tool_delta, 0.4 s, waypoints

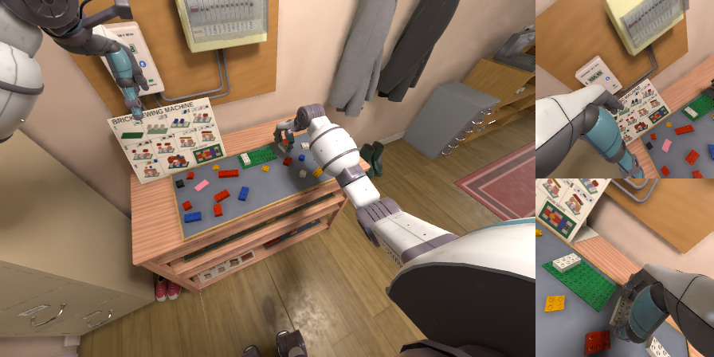R 83 646 732, 0 100 0, -55 0 84, 57, tips 22 20 153, 34 97 155, 10 97 155. L -324 248 457, 0 100 0, 33 0 -94, 119, tips 22 14 152, 30 -130 154, 6 -130 154. Camera 1497, 0 78 62, 100 0 0

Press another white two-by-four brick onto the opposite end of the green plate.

R562546515499500517485t503537491i498481497m499481495 L500500500500500500500
